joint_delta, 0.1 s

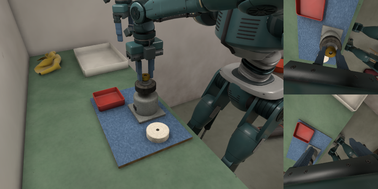R joints 110 59 -94 106 -75 100 -88, 427 -276 246, -1 0 -100, -70 -72 1, 110. L joints 113 5 -112 83 -64 74 161, 455 -33 169, 0 0 -100, -100 -1 0, 31. Torso joints 402. Base. Camera 703 500 489, -33 -76 -56, -91 42 -3

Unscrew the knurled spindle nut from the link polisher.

R500500500500500500500500 L502500503500502503495515 B500500500
